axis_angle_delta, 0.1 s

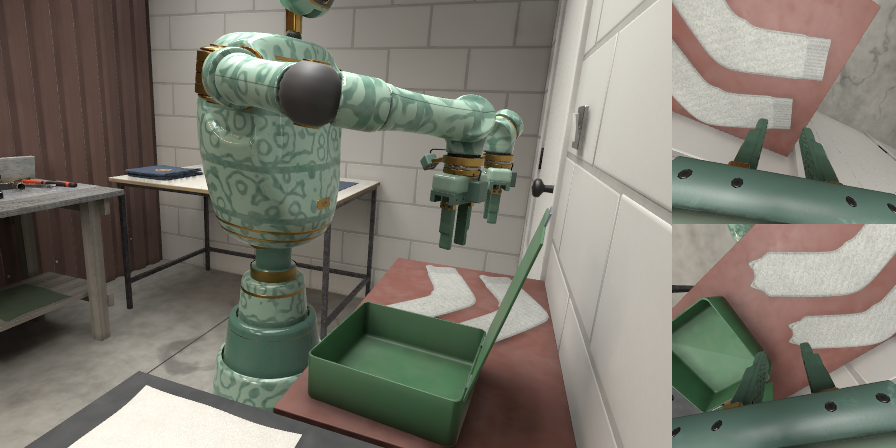R 504 -147 986, -1 -1 -100, 30 95 -1, 40. L 516 182 971, -1 0 -100, -34 94 0, 40. Base. Camera 670 -931 1201, -45 86 -24, 88 47 4

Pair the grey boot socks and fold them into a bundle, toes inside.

right position: 2.3 1.2 -5.1; rotation: 0.02 -0.27 -0.96 3.6
left position: 1.9 0.7 -4.4; rotation: 0.01 -0.10 0.99 4.5
base: 0.0 0.0 0.0
